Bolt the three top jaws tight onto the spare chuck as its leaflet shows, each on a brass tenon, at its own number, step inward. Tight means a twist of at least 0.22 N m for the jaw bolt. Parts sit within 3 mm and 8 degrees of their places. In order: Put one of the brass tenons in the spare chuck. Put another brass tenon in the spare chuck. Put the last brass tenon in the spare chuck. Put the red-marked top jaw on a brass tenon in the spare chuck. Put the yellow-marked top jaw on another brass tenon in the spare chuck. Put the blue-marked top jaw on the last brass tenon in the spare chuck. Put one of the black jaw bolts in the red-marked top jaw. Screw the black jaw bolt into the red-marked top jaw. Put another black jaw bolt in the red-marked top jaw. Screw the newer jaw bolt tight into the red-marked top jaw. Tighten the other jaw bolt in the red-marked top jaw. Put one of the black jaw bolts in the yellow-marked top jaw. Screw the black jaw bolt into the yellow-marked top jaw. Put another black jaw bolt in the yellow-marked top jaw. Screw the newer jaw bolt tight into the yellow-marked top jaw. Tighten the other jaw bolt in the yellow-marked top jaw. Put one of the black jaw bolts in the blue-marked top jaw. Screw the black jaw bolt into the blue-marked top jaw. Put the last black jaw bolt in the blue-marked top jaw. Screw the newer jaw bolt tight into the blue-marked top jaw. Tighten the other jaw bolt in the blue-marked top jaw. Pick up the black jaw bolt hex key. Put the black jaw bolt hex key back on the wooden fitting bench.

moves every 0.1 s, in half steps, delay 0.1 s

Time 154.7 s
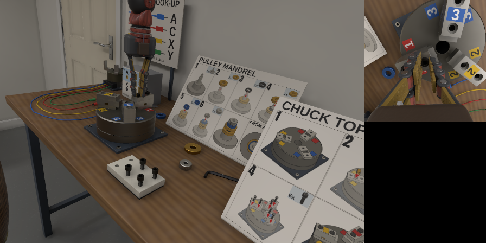C524 R469564450500600500406500466013e407433392

R498498500500520500500
R499498498500430500500
R497498497500388500500
R494498499500380500500
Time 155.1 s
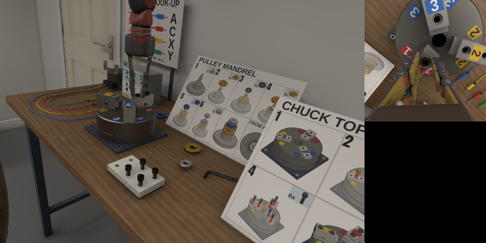C524 R469563450500600500404500473022e407433392

R494498499500380500500
R497498497500380500500
R499498498500380500500
R499498498500380502500
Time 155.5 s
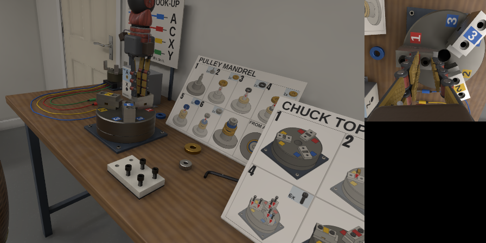C524 R469563450501600500451500413022e407432392

R499498498500380502500
R498498500500382500500
R496498499500382500500
R496498499500380500500
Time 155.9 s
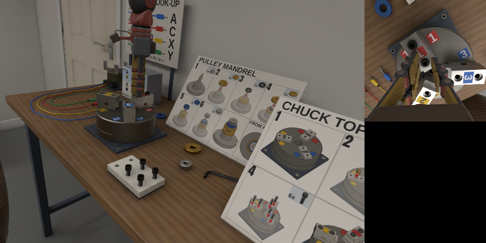C524 R469563450500600500538500407022e407433392

R497498497500380500500
R499498498500380500500
R498498500500380500500
R498498501500382500500
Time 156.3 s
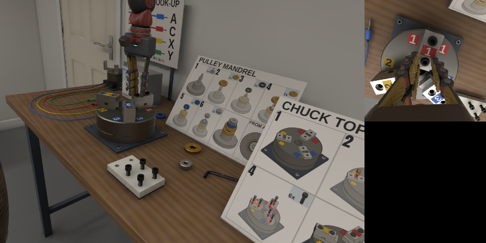C524 R469563450500600500596500472022e407433392

R498498501500382500500
R498498500500380500500
R496496499500380500500
R496496499500380500500
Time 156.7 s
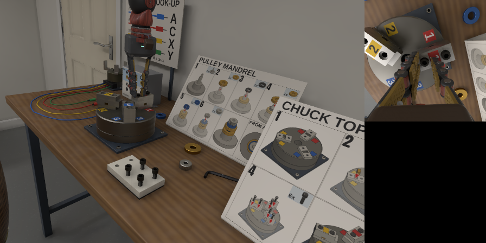C524 R469563450500600500582500557022e407433392

R496496499500380500500
R496496499500380500478
R496496499500382500500
R496496499500390500500
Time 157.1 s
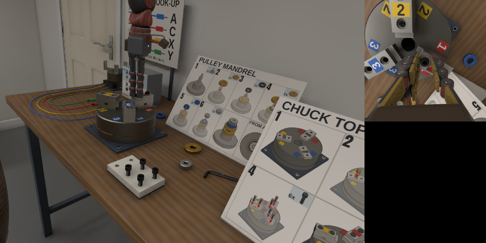C524 R469563450500600500506500600022e407433392

R498496500500430500500
R498496500500474500500
hold
hold
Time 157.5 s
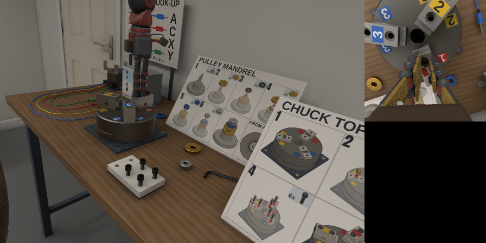C524 R469563451500600500454500589014e407433392

hold
hold
R498496500500550500500
R498496500500600500500
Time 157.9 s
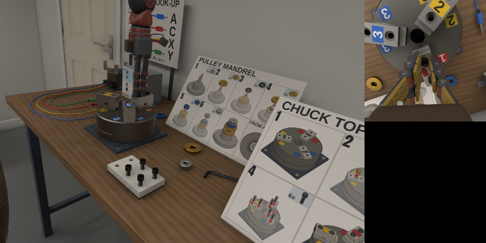C524 R469563451500600500458500591013e407433392

R499496498500618498500
R499496498500618498500
R499496498500618500500
R498496500500618500500
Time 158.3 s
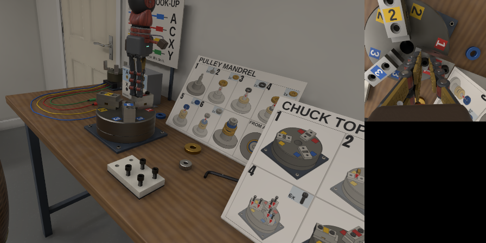C524 R469563450500600500543500590013e407433392

R498496500500618500500
R498496500500618500500
R496496499500618500500
R496496499500618500500
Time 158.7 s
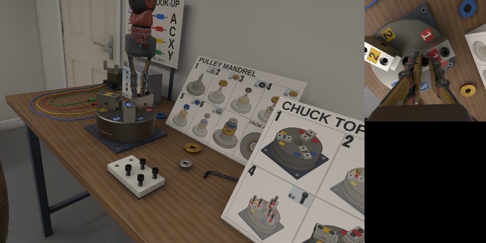C524 R469563450500600500599500513013e407433392

R496496499500618500500
R496496499500618500500
R496496499500618500500
R496496499500618498500
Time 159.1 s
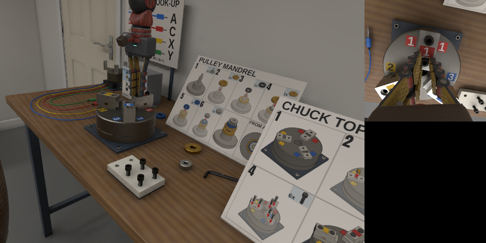C524 R469564450500600500572500431013e407433392

R496496499500618498500
R496496499500620500500
R498496500500620500500
R498496500500618500500
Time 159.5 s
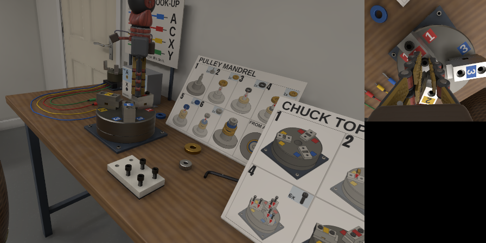C524 R469564450500600500492500400013e407433392

R498496500500618500500
R498498500500618498500
R498498500500618498500
R498498500500618498500
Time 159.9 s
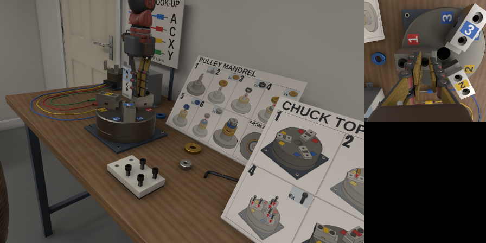C524 R469564450500600500425500434013e407433392

R498498500500620500500
R498498501500620500512
R498498500500620498500
R496498499500610498500
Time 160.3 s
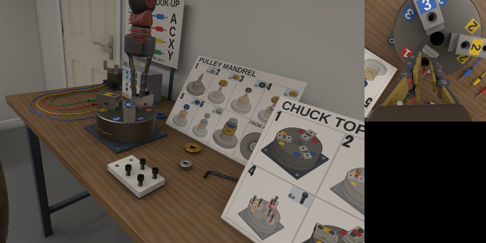C524 R469563451500600500402500517014e407433392

R496498499500570500500
R498498500500526500500
hold
hold
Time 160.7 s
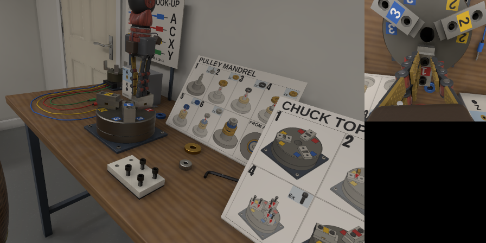C524 R469563451500600500418500557024e407433392

hold
hold
R497494497500460500500
R497490497500418500500
R498486500500398500500
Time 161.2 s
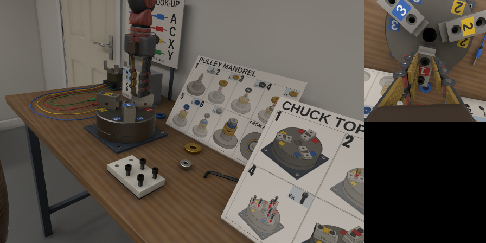C524 R469563450500600500408500539026e407433392

R498482500500390500500
R498482500502386500500
R498484500500386502500
R501488502500386500500
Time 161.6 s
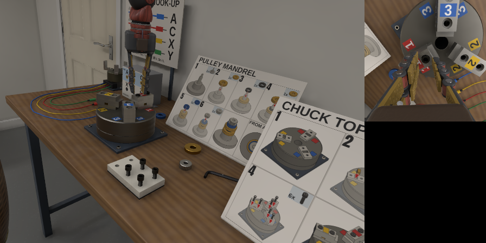C524 R469560451500600500414500449026e406431391

R504492507500386500500
R506494508500386500500
R508496508500386500500
R506496508500386500500
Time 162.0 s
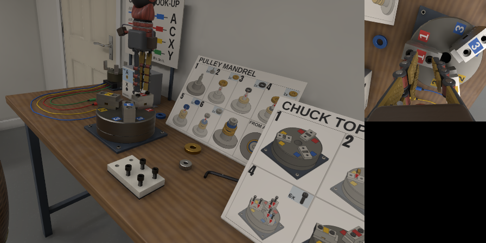C524 R471559452500600500472500404026e407432392

R506496508500386500500
R506494508500386500500
R506496508500386500500
R506498508500386500500
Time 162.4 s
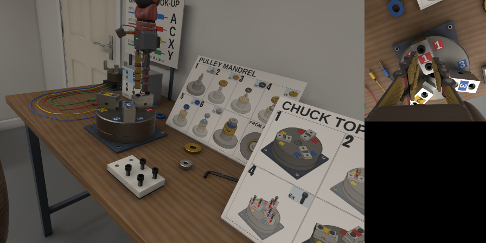C524 R473559455500600500563500422026e408433393

R506498508500386500500
R508496510500386500500
R506496510500386500500
R506498508500386500500
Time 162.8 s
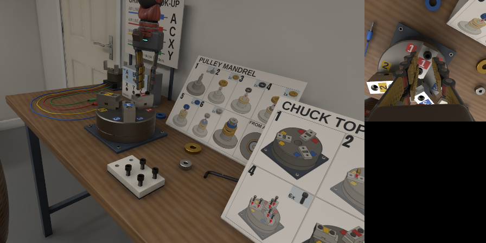C524 R475559457500600500600500496026e410435395

R507500506500386500500
R503504505502386500500
R500508502502386500500
R498510500500386500500
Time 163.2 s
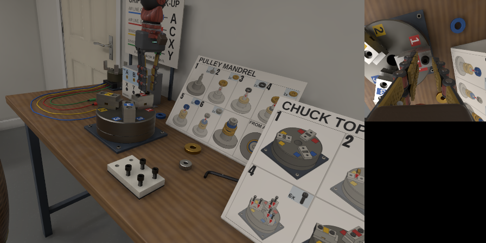C524 R476561458500600500568500573026e411436396

R498510500500386500474
R496508499500394500500
R497506497502408499500
R497502497502444499500
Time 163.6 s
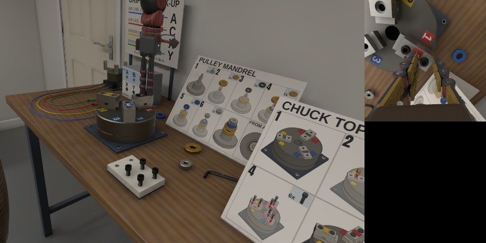C524 R476563458500600500504500600025e412437397

R497498497500480500500
hold
hold
hold
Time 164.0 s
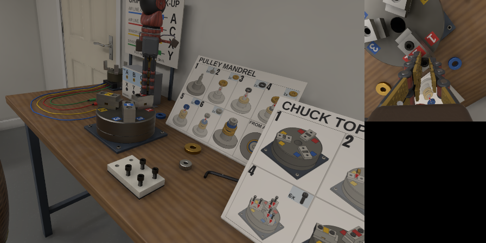C524 R476563458500600500487500599014e412437397

hold
R498500500500550500500
R498500500500600498500
R499500498500620498500
R499500498502622499500
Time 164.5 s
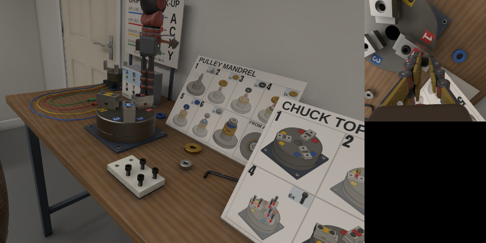C524 R477563458500600499534500594013e412438397

R497500497500622500500
R497500497500620500500
R496500499500620498500
R496500499500622498500
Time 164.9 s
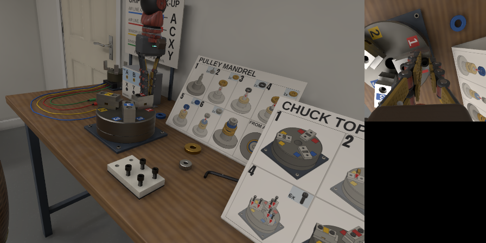C524 R477563458500600500590500543013e412438397

R496500499500622498500
R496500499500622500500
R496500499500622500500
R496500499500620498500
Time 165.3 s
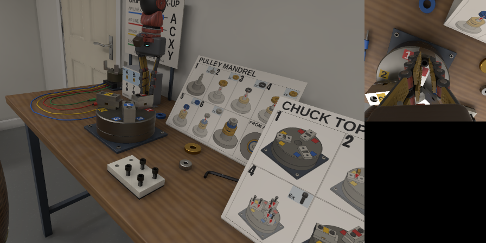C524 R477563458500600500590500456013e412437397

R496500499500620498500
R496500499500622500500
R496500501500622500500
R496500501500622500500
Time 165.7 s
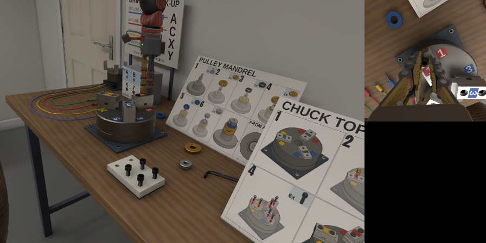C524 R476563458500600500522500402013e412437397

R496500501500622498500
R498500501500620498500
R498500501500620500500
R498500501500622500500
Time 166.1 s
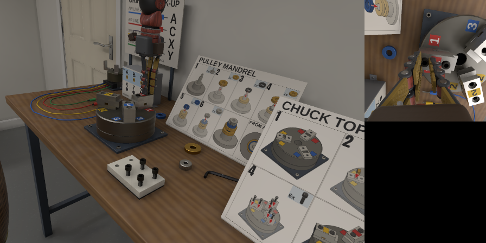C524 R476563458501600500438500422013e412437397

R498500501500622500500
R498500500500622500510
R498500500500622500509
R498500500500604498500
